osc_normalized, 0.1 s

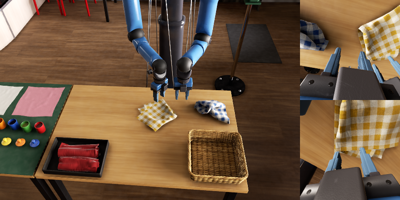R 390 -6 77, 2 -1 -100, 85 -53 3, 46. L 417 124 126, 0 -1 -100, 14 -99 1, 43. Base. Camera 1449 165 1156, -68 -15 -72, -18 98 -3

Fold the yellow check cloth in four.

[-0.006, 0.007, -0.023, -0.004, 0.006, -0.050, -0.05, 0.000, 0.005, 0.000, 0.013, 0.000, 0.038, 0.07, 0.000, 0.000, 0.000]
